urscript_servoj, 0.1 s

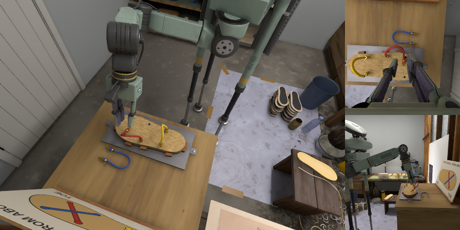R joints 68 97 -68 105 -84 92 23, 742 -104 954, 30 8 -95, 28 -96 1, 24. Torso joints 586. Camera 935 167 1438, -50 -27 -82, -54 84 5
servoj([1.1869, 1.7007, -1.1891, 1.8320, -1.4744, 1.6135, 0.3938])
rq_move(204)
set_torso([0.586])

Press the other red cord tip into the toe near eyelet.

servoj([1.1931, 1.6814, -1.2022, 1.8275, -1.4767, 1.6058, 0.3643])
